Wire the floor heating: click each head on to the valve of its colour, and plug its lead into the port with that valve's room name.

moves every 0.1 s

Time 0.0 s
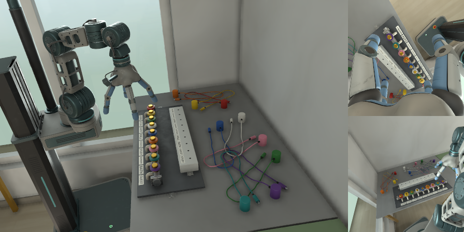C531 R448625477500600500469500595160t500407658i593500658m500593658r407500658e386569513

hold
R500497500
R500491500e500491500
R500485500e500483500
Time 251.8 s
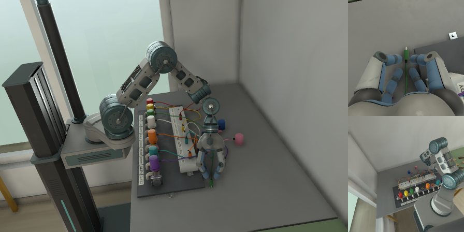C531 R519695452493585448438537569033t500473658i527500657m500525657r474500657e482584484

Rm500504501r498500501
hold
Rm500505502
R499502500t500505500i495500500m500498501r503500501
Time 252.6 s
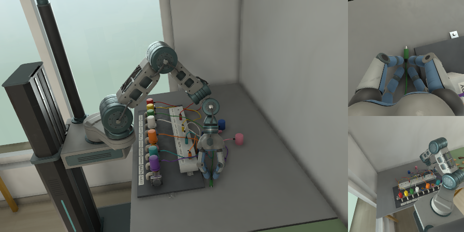C531 R519696452493585448438537569021t500479658i522500657m500519656r481500656e482585485

Rt500506500i495500500m500498501r502500501
Rt500506500i495500500m500498501r502500501
Rt500506500i495500500m500498502r502500502
Rt500506500i495500500m500498502r502500502
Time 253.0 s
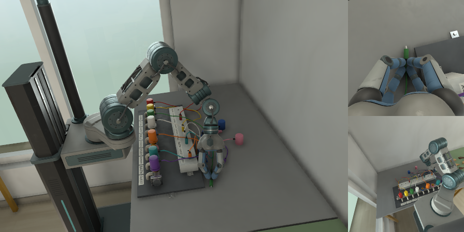C531 R519696452493585448438537569008t500487658i516500658m500514656r486500656e482585485

Rt500506500i495500500m500497501r502500501
Rt500506500i495500500m500496501r504500501
Rt500507499i494500499m500495500r504500500
Rt500508499i493500499m500494500r505500500
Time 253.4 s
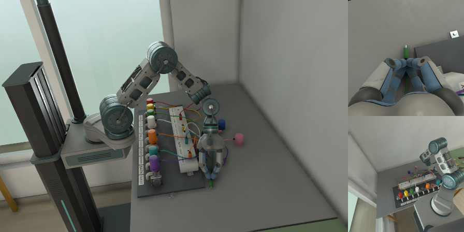C531 R519696453493585448438537569002t500491660i513500659m500512658r487500658e482585485

R499501498t500508498i492500499m500495499r507500499
R499498498i491500498m500498498
R499491498i490500497m500498498r509500498
R500481499t500509495i491500495m500492496r508500496
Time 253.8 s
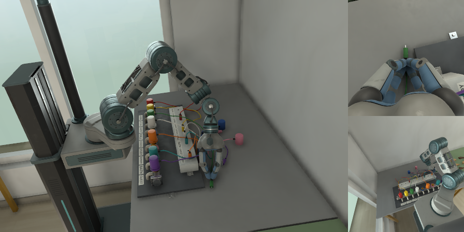C531 R519695452493585448438537569002t500491661i512500661m500512659r488500660e481584484

R499466502t500512493i486500492m500487494r512500493
R499455504500501500500m500487494
R497446511501502498500t500512494r512500493
R495442519501503496500
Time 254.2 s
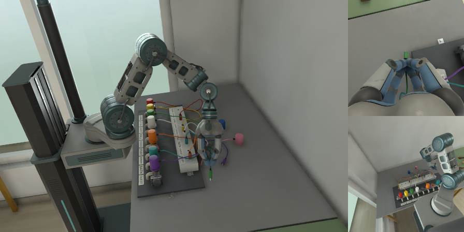C531 R518677454494586449439538570000t500492660i511500660m500511658r488500659e472575483

R492442527502505495500
R491446535503507494500r512500494
R490454541504509492500
R488464547505511490500
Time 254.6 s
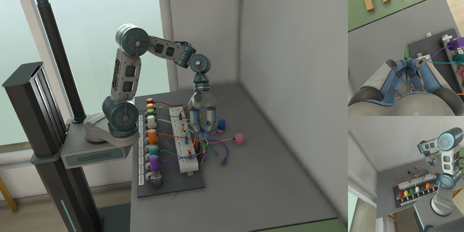C531 R514655468498588453450540577000t500492660i511500660m500511658r488500659e458566484

R485477553507514488500
R484488558508517486500
R483496562510519485500
R482499565512520485500
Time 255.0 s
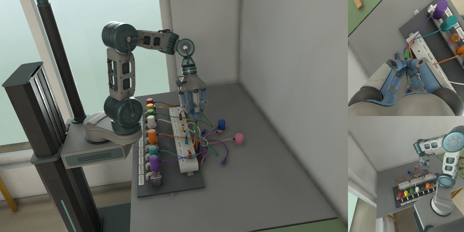C531 R507648492507593463477537590000t500492660i511500660m500511659r488500659e448563484

R481500565513520485500
R482500564514520486500
R482500565515521487500
R482500565515521487500e498502508
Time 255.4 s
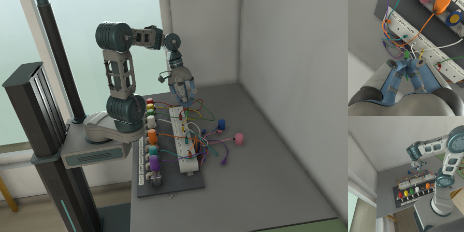C531 R500648519519596478511520597000t500492660i511500660m500511659r488500659e445563484

R482500565516520488500e499502513
R482500567516520489500e499503516
R482499564517520490500e502502521
R482501562517519491500e501503525
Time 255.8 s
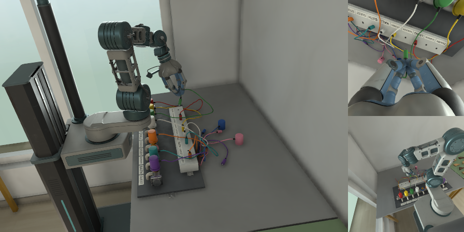C531 R492648546530595493541494591000t500492660i511500660m500511659r488500659e445564491

R484507559515516491500e512496529
R485513552513513491500e510497533
R487523538510509490500e505499536
R490530529507504488500
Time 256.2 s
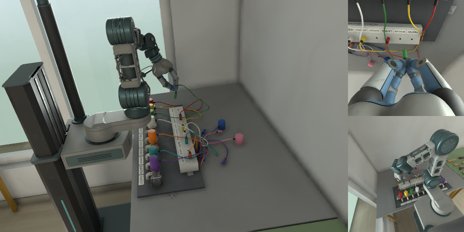C531 R485653568542591503555472578000t500492660i511500660m500511659r488500659e447563505

R495533512504501486500e479523522
R498530502503500486500e476526518
R495530497502500487500e477523518
R494524500501499490500
